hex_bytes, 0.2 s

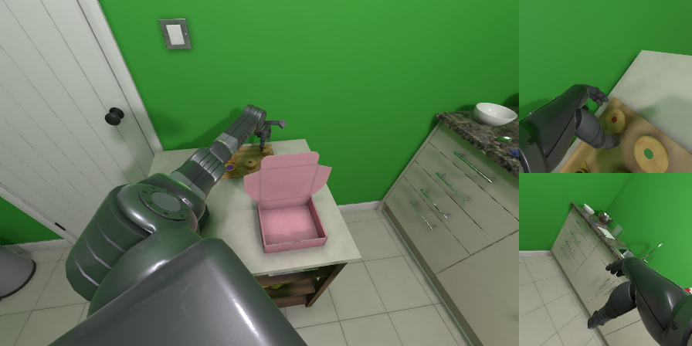R 518 449 -70, 26 94 22, 71 -34 61, 96, tips 15 -12 123, 21 106 124, 4 106 125, -13 107 122, -28 104 102. L 22 587 748, 0 100 0, -26 0 -96, 73, tips 15 -3 124, 24 -90 126, 6 -91 125, -10 -40 66, -21 -39 60. Base. Head 49 46. Camera 651, 0 72 69, 100 0 0

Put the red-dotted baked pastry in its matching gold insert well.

80080080080080080000080080080080080080080080080080080080080080080080181B8F581C7F98055707FF7C18008018348007FF841801800800800800800800800800800800800
